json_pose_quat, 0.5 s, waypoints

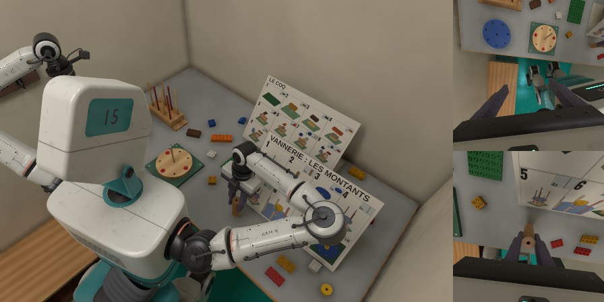R 307 -220 876, -11 3 -99, -26 -97 0, 30. L 244 283 1118, -1 -13 -99, -3 -99 13, 111. Base. Camera -184 -427 1812, 57 28 -77, 45 -89 0
{"right": {"position": [0.307, -0.220, 0.876], "rotation": [0.009, -0.990, 0.131, 0.059], "gripper": 0.030}, "left": {"position": [0.244, 0.283, 1.118], "rotation": [0.067, 0.998, -0.017, -0.003], "gripper": 0.111}, "base": [0.000, 0.000, 0.000]}

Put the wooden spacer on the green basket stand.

{"right": {"position": [0.328, -0.125, 0.957], "rotation": [0.009, -0.979, 0.194, 0.059], "gripper": 0.025}, "left": {"position": [0.255, 0.261, 1.092], "rotation": [0.365, 0.928, -0.062, -0.032], "gripper": 0.015}}
